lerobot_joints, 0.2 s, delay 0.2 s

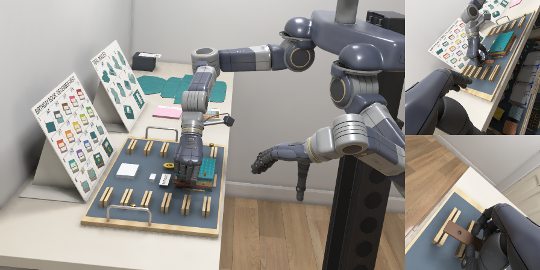R joints 7 80 -97 73 88 -44 -10, 481 133 73, 0 0 -100, 26 97 0, 9, tips 18 30 107, 18 62 108, 6 44 65, -10 42 58, -22 41 52. L joints 101 62 -59 93 111 -100 -62, 337 409 206, 14 -22 -97, -54 80 -26, 96, tips 15 12 123, 21 -106 124, 4 -106 125, -13 -107 122, -28 -104 102. Torso joints 559. Base. Camera 835 1600 763, -23 -91 -34, -97 22 7
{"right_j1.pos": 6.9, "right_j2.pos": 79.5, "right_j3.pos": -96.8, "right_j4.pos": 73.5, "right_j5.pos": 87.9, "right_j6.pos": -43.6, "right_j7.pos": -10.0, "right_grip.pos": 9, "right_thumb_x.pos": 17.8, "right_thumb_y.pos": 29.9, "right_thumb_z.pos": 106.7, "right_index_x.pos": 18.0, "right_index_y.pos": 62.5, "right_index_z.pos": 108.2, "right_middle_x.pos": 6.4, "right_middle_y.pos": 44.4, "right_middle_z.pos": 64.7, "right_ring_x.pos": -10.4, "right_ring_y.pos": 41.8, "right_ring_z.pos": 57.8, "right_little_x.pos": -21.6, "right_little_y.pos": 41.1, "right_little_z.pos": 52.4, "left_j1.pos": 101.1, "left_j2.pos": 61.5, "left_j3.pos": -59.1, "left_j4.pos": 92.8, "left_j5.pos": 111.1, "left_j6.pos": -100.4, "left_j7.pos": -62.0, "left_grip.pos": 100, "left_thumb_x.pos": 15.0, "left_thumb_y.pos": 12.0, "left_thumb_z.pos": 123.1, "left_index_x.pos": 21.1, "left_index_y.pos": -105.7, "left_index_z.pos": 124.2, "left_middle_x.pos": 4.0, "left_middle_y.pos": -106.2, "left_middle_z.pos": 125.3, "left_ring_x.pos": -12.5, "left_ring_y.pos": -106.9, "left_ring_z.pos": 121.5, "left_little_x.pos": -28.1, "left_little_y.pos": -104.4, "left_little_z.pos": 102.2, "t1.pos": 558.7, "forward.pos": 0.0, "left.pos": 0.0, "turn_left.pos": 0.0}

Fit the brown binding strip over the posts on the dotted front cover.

{"right_j1.pos": 23.7, "right_j2.pos": 81.0, "right_j3.pos": -98.6, "right_j4.pos": 89.6, "right_j5.pos": 87.1, "right_j6.pos": -44.8, "right_j7.pos": -9.8, "right_grip.pos": 0, "right_thumb_x.pos": 17.2, "right_thumb_y.pos": 32.6, "right_thumb_z.pos": 104.6, "right_index_x.pos": 18.9, "right_index_y.pos": 56.9, "right_index_z.pos": 105.8, "right_middle_x.pos": 6.4, "right_middle_y.pos": 44.5, "right_middle_z.pos": 64.7, "right_ring_x.pos": -10.6, "right_ring_y.pos": 42.1, "right_ring_z.pos": 57.6, "right_little_x.pos": -20.7, "right_little_y.pos": 40.1, "right_little_z.pos": 53.1, "left_j1.pos": 101.0, "left_j2.pos": 61.6, "left_j3.pos": -59.1, "left_j4.pos": 92.7, "left_j5.pos": 111.1, "left_j6.pos": -100.4, "left_j7.pos": -62.0, "left_grip.pos": 100, "left_thumb_x.pos": 15.0, "left_thumb_y.pos": 11.9, "left_thumb_z.pos": 123.1, "left_index_x.pos": 21.1, "left_index_y.pos": -105.6, "left_index_z.pos": 124.2, "left_middle_x.pos": 4.0, "left_middle_y.pos": -106.2, "left_middle_z.pos": 125.3, "left_ring_x.pos": -12.6, "left_ring_y.pos": -106.9, "left_ring_z.pos": 121.5, "left_little_x.pos": -28.1, "left_little_y.pos": -104.4, "left_little_z.pos": 102.2, "t1.pos": 558.2, "forward.pos": -0.1, "left.pos": 0.2, "turn_left.pos": 0.0}
